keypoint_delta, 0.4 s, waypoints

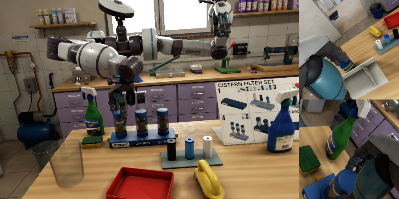R -172 358 943, 0 100 1, -58 -1 82, 53, tips 21 19 153, 30 94 155, 5 90 155. L 376 34 1190, 0 100 0, -2 0 100, 119, tips 21 14 152, 30 -130 154, 6 -130 154. Base. Camera 522, -2 31 95, 100 7 0

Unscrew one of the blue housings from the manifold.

R499500500491501479512501521t501496500i500506500m501512499 L500500500 B500500500
